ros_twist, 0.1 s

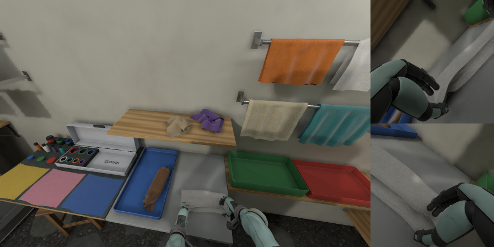R 396 -130 25, 2 29 -96, 98 19 8, 36, tips 13 15 105, 17 64 105, 3 64 105. L 352 54 30, 50 0 -87, -87 0 -50, 24, tips 13 -21 105, 18 -57 106, 4 -58 105. Base. Head 9 36. Camera 83 12 770, 80 12 -59, 15 -99 0

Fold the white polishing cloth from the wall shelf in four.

right_twist: {linear: {x: -0.006, y: -0.003, z: -0.009}, angular: {x: -0.35, y: 0.24, z: -0.03}}
right_gripper: {position: 0.036}
right_thumb: {thumb_x: 0.000, thumb_y: 0.000, thumb_z: 0.000}
right_index: {index_x: 0.000, index_y: 0.000, index_z: 0.000}
right_middle: {middle_x: 0.000, middle_y: 0.000, middle_z: 0.000}
left_twist: {linear: {x: 0.016, y: 0.002, z: -0.014}, angular: {x: 0.00, y: 0.00, z: 0.00}}
left_gripper: {position: 0.025}
left_thumb: {thumb_x: 0.000, thumb_y: 0.000, thumb_z: 0.000}
left_index: {index_x: 0.000, index_y: 0.000, index_z: 0.000}
left_middle: {middle_x: 0.000, middle_y: 0.000, middle_z: 0.000}
cmd_vel: {linear: {x: 0.000, y: 0.000}, angular: {z: 0.00}}
head: {pan: 0.00, tilt: 0.00}
